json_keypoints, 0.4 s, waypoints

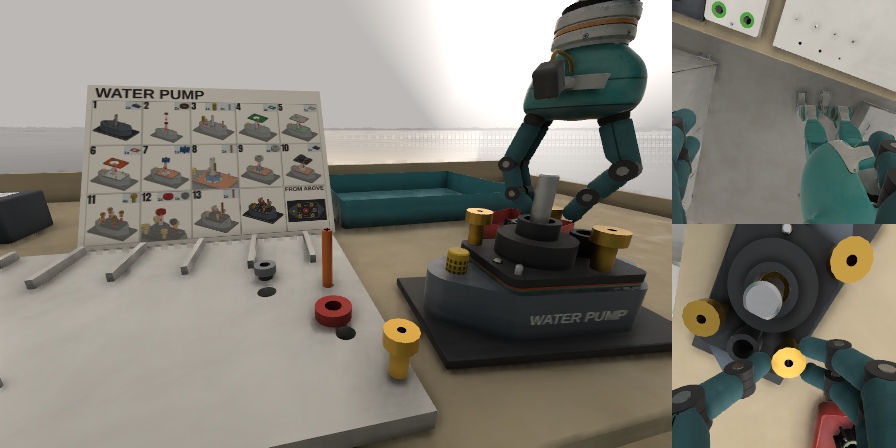R 342 -398 113, -1 0 -100, 99 14 -1, 21, tips 0 -19 145, 12 19 146, -12 20 147. L 344 275 397, 0 0 -100, 0 -100 0, 126, tips 0 75 145, 12 -74 147, -12 -74 147. Base. Head -29 18. Camera 190 -45 189, 83 -45 -31, -48 -88 0
{"right": {"points": [343.8, -397.5, 232.8, 321.8, -400.5, 113.1, 362.5, -394.6, 112.6], "thumb": [0.0, -18.6, 144.8], "index": [11.5, 19.4, 146.2], "middle": [-11.5, 19.8, 146.8]}, "left": {"points": [344.2, 275.4, 517.4, 344.2, 202.3, 397.5, 343.9, 348.4, 397.4], "thumb": [0.0, 75.1, 145.4], "index": [11.5, -74.1, 146.5], "middle": [-11.5, -74.1, 146.5]}, "base": [0.0, 0.0, 0.000], "head": [-0.499, 0.319]}

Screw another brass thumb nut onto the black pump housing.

{"right": {"points": [344.6, -398.5, 232.6, 330.8, -414.7, 112.8, 355.6, -383.0, 112.4], "thumb": [0.0, -18.1, 144.6], "index": [11.5, 17.9, 145.8], "middle": [-11.5, 18.9, 146.6]}, "left": {"points": [343.8, 275.5, 517.7, 343.9, 202.4, 397.8, 343.6, 348.5, 397.7]}, "base": [-0.1, 0.0, 0.000], "head": [-0.496, 0.317]}
